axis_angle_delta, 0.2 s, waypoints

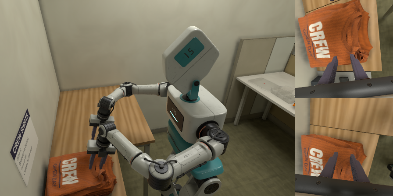R 555 -132 954, 30 0 -96, -96 0 -30, 40. L 574 53 955, 29 -11 -95, -96 0 -29, 40. Base. Camera 532 766 1771, -25 -82 -52, -96 28 2

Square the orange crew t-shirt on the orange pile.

right position: -0.3 0.2 -1.1; rotation: 0.08 1.00 0.00 3.2; gripper: 4.5
left position: -0.3 0.2 -1.0; rotation: 0.24 0.96 0.16 3.1; gripper: 4.5
base: 0.0 0.0 0.0
